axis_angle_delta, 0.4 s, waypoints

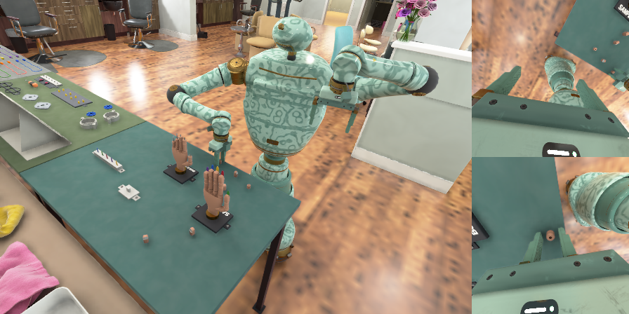R 344 -194 16, 0 0 -100, -97 26 0, 32. L 391 223 343, 0 1 -100, 0 -100 -1, 110. Base. Camera 1255 195 749, -77 -26 -58, -37 93 7

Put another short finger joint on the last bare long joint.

right position: 0.0 0.0 0.0; rotation: 0.33 -0.75 -0.57 0.1; gripper: 1.2
left position: 0.0 0.0 0.0
